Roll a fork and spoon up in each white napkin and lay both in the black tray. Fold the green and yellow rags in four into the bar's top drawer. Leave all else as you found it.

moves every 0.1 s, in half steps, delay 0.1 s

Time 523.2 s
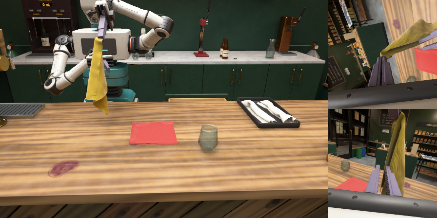C524 R436573520539507408408500461016e348610574 L436536511505553416510584554002e502530570

R504528499
R502530500e489508506
R502530500
R500526500
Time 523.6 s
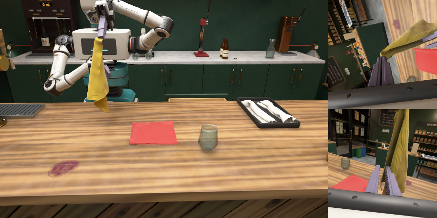C524 R436580520539507408408500461016e346613576 L436536511505553416510584554002e502530570

R500524502
R501524504
R500524502
R500522502
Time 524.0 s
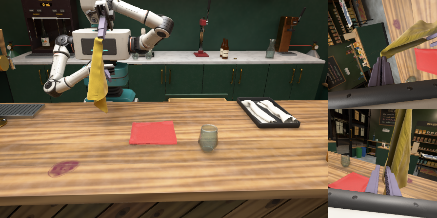C524 R436585520539506408408500461016e344615579 L436536511504553416510584554002e502530570

R500512502
hold
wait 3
R500500498500500500495
R497500496500500500492
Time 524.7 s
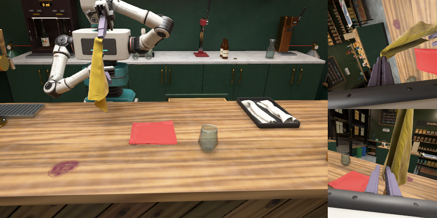C524 R436587520539507408408500461016e343617580 L436536511505553416510584554002e502530570

R495500495
hold
hold
R500500500500500500495
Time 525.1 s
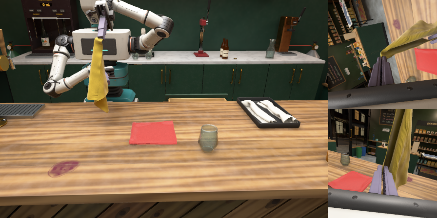C524 R436587519539507408408500461005e342617580 L436536511505553416510584554002e502530570

R498500498
hold
hold
hold
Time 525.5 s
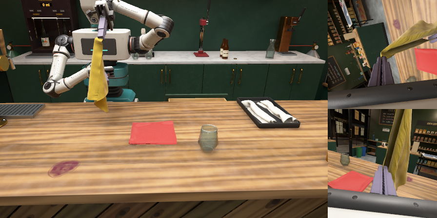C524 R435587519539507408408500461002e342616580 L436536511505553416510584554002e502530570

hold
hold
hold
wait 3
R489498506502498508500 Le505494505
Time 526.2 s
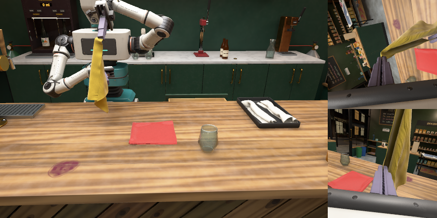C524 R435587519539507408408500461002e342616580 L436536511505553416510584554002e502530570

R478496513502496518500 L500502500500500502500
R473494516502496520500 L500502502e506490509
R474496513502496520500 L502502502502498502500e506488511
R475494509502496520500 L504500501503498504500e504492507
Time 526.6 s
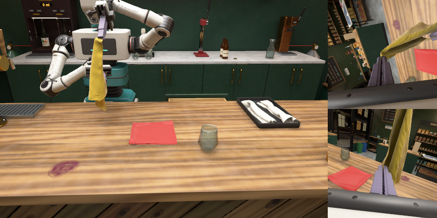C524 R432587522540512409409491459002e338614578 L436537511504554416509584554002e503528571

R475494507502496520500 L502502500
R473494506502496522500e476468481 L502504500502500502500
R470492504505494524500 L502504502504500501500
R470490502505494524500 L504504501504498501500
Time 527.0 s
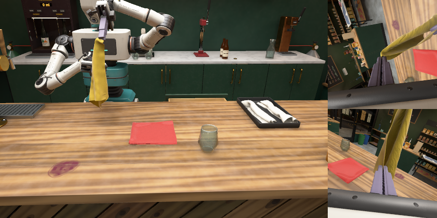C524 R426585523540519411413478456002e333609575 L437537511504555417508583555002e504527572

R472492502503496524500 L504506501502498502500
R471492500503496524500 L507506503502498502500
R469490500503494524500 L507506503
R470488502503494524500 L507506503502500502500
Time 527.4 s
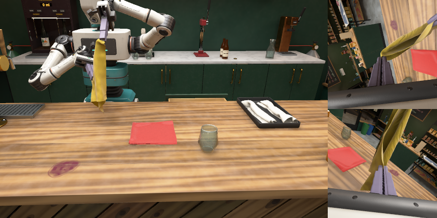C524 R419583524540529413420464452002e329602571 L438538512504557418506582557002e504528572

R469488500503496524500 L507508503503498504500
R473488499503496524500 L509508502503498504500
R475488499503494524500 L507508503
R475488499503494526500 L507510503502500502500
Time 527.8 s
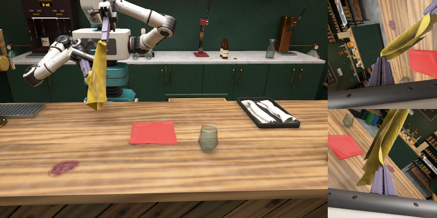C524 R413581524537538415430451448002e325594568 L439540512504559419504581559002e506529572

R475488497503496526500 L507510503504498501500
R476486493503496526500 L509512502505498503500
R477486488503494526500 L509514502
R479486488503494526500 L511514502502498502500
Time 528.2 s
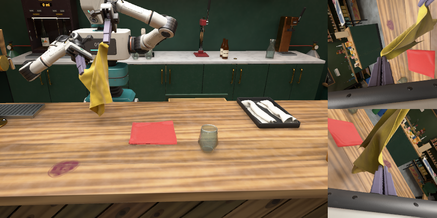C524 R407578523532547418443440444002e323586565 L441542513504561421503579561002e507530573

R479486486503494526500 L509514502502498502500
R479484486503494526500e494454491 L509516502504498501500
R483482485503494526500e490442492 L509518502
R485482485503494526500e491436494 L511518502503500504500
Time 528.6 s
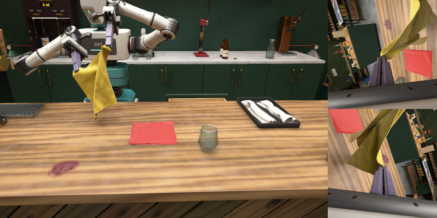C524 R402575520526555421459432440002e322577563 L443546513504562422501578562002e509532573

R487482486503494526500e489434496 L511518502503500504500
R491480486503494524500e495432497 L509516504502498502500
R493478485502494522500e498430502 L507516505502498502500
R493478485502496522500e500438502 L507518503504498501500
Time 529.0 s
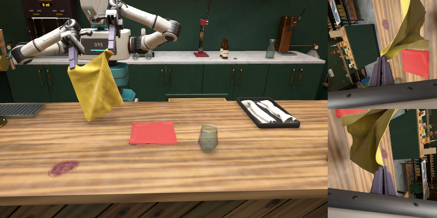C524 R400570517518561423476427436002e320562562 L445549514503564423500577564002e512534574

R492478483502496522500e508454500 L509520502
R494476483502494522500e512462500 L509520502502500502500
R496478482502494522500e513456503 L509522502503500504500
R496474482501496522500e514444507 L509520504
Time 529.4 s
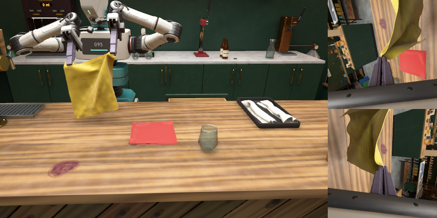C524 R398565513510565425491425434002e322550562 L447554515503565424498576565002e514537574

R496474482500496520500e515456505 L509518504502498502500
R498484490 L505510503
R499496496500498502500 L500504500
hold
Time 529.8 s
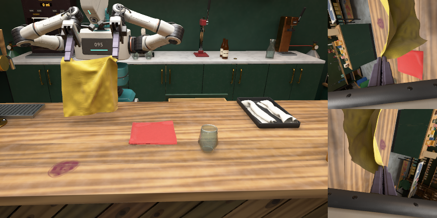C524 R398561510503567426503426433002e325542563 L449557515503567425497575566002e516539575

hold
hold
hold
R500500500500500502500
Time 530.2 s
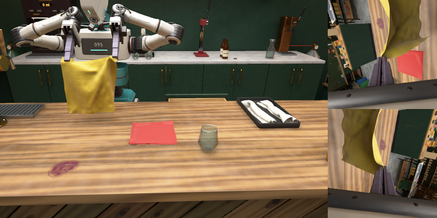C524 R397561510504567426503425433002e325542563 L448558515503567426497575567002e516539575

hold
hold
hold
hold
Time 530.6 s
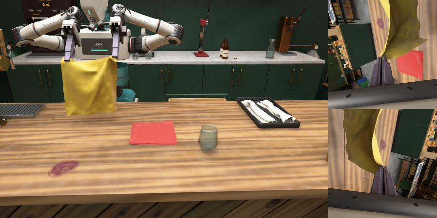C524 R397561510503567426503426433002e325542563 L448558515503567426497575567002e516539575

hold
hold
hold
hold
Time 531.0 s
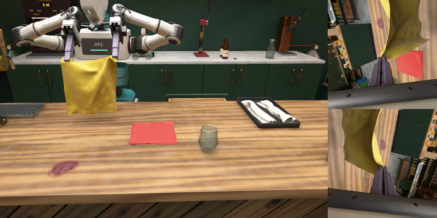C524 R397561510503567426503426433002e325542563 L448557515503567425497575567002e516539575

hold
hold
hold
hold
